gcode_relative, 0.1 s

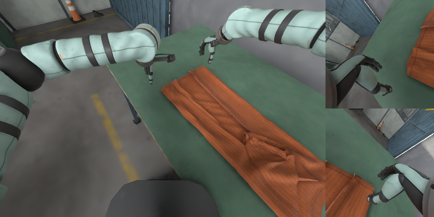R 703 -201 102, -4 -1 -100, 94 35 -5, 55, tips 12 6 105, 18 73 105, 4 73 105. L 581 54 96, -12 -2 -99, -97 -23 12, 52, tips 12 -7 104, 18 -71 105, 4 -72 105. Base. Head 0 45. Camera 189 -1 469, 53 0 -85, 0 -100 0

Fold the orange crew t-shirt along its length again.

T1 G91 G1 X3.3 Y-1.8 Z-3.4 A0.1 B0.1 C1.3 S55.4
T2 G91 G1 X1.6 Y-10.8 Z-1.2 A0.3 B-0.6 C0.4 S55.1
